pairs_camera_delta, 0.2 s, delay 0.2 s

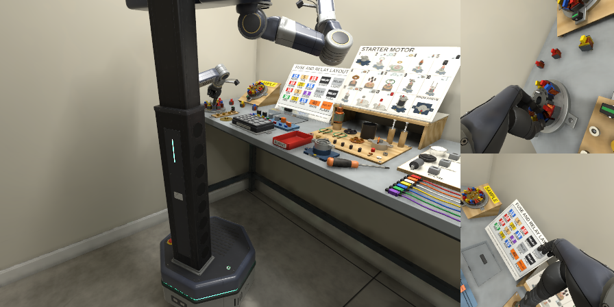R 415 -497 1189, 1 92 40, 50 -35 79, 96, tips 15 -12 123, 21 106 124, 4 106 125, -13 107 122, -28 104 102. L -100 -310 1573, -26 87 43, 12 47 -88, 3, tips 15 -33 124, 16 -58 125, 7 -45 63, -10 -42 56, -22 -42 51. Base. Camera 1267, -1 -91 -40

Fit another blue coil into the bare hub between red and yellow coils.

R: position x=+0 y=+0 z=+0 rotation rx=+0.0 ry=+0.0 rz=-0.1 | L: position x=+0 y=+0 z=+0 grip=-1 thumb thumb_x=+0 thumb_y=+1 thumb_z=+0 index index_x=+0 index_y=-1 index_z=+0 ring ring_x=+0 ring_y=+1 ring_z=+0 little little_x=+1 little_y=+1 little_z=+0 | base forward=+0 left=+0 turn_left=+0.0
